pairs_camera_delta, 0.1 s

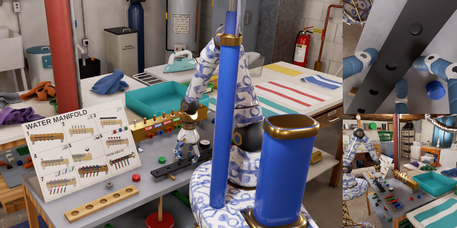R 69 191 1545, -2 91 41, -60 -34 72, 44, tips 0 -39 146, 19 16 145, -22 15 144. Base. Camera 856, 2 -91 -41

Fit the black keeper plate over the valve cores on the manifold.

position x=-10 y=-38 z=+18 rotation rx=-0.1 ry=+0.0 rz=+0.0 grip=-15 thumb thumb_x=+0 thumb_y=+17 thumb_z=-4 index index_x=-5 index_y=-14 index_z=-4 middle middle_x=+3 middle_y=-9 middle_z=-2 | base forward=+0 left=+0 turn_left=+0.0
